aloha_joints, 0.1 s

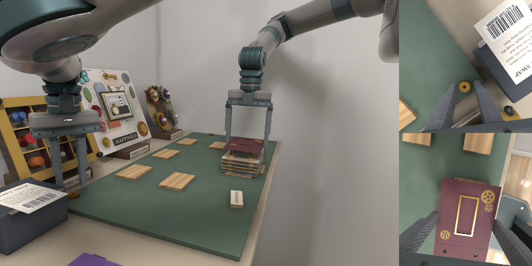R joints 86 38 -119 127 66 -67 -7, 435 -177 95, 0 0 -100, -98 -19 0, 109. L joints 61 32 -74 73 67 -83 19, 691 262 49, 0 0 -100, 33 94 0, 36. Torso joints 874. Base. Camera 173 570 295, 49 -84 -22, -86 -51 3
[1.067, 0.566, -1.283, 1.266, 1.168, -1.447, 0.324, 0.28, 1.501, 0.672, -2.086, 2.219, 1.157, -1.172, -0.117, 0.85, 0.874, 0.000, 0.000, 0.000]

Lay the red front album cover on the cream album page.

[1.067, 0.566, -1.283, 1.266, 1.168, -1.447, 0.324, 0.28, 1.500, 0.669, -2.084, 2.219, 1.157, -1.173, -0.111, 0.82, 0.874, 0.000, 0.000, 0.000]
